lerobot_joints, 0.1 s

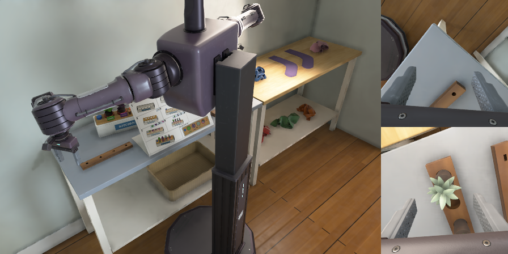R joints 73 95 -103 68 -62 13 9, 267 -689 158, 0 0 -100, -83 55 0, 76. L joints 78 64 -98 91 -71 -5 43, 463 368 157, 0 0 -100, 96 28 0, 75. Torso joints 867. Base. Camera -492 840 985, 46 -66 -59, -84 -55 -4
{"right_j1.pos": 73.0, "right_j2.pos": 95.2, "right_j3.pos": -103.1, "right_j4.pos": 67.7, "right_j5.pos": -62.3, "right_j6.pos": 12.5, "right_j7.pos": 9.0, "right_grip.pos": 69, "left_j1.pos": 78.2, "left_j2.pos": 64.0, "left_j3.pos": -98.1, "left_j4.pos": 91.0, "left_j5.pos": -71.1, "left_j6.pos": -5.4, "left_j7.pos": 42.5, "left_grip.pos": 68, "t1.pos": 867.2, "forward.pos": 0.0, "left.pos": 0.0, "turn_left.pos": 0.0}

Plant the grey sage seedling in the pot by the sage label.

{"right_j1.pos": 72.7, "right_j2.pos": 94.8, "right_j3.pos": -103.5, "right_j4.pos": 67.5, "right_j5.pos": -61.6, "right_j6.pos": 12.8, "right_j7.pos": 9.3, "right_grip.pos": 69, "left_j1.pos": 78.2, "left_j2.pos": 63.9, "left_j3.pos": -98.1, "left_j4.pos": 90.9, "left_j5.pos": -71.1, "left_j6.pos": -5.4, "left_j7.pos": 42.6, "left_grip.pos": 68, "t1.pos": 867.1, "forward.pos": 0.0, "left.pos": -0.1, "turn_left.pos": 0.0}
